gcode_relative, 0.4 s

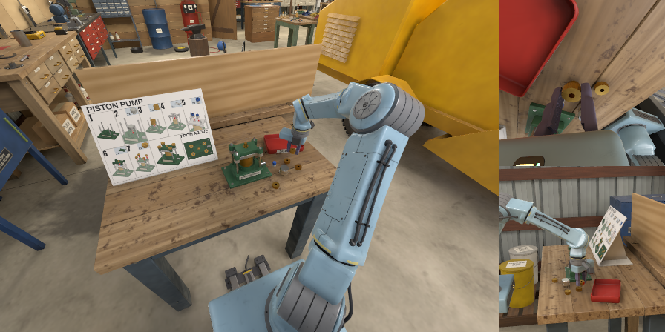R 530 -272 57, 0 0 -100, -77 -63 0, 27. Base. Camera 16 153 573, 67 -28 -69, -38 -92 0

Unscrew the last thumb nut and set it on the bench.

G91 G1 X1.9 Y-15.6 Z-31.9 A-0.1 B-0.4 C-2.5 S18.4
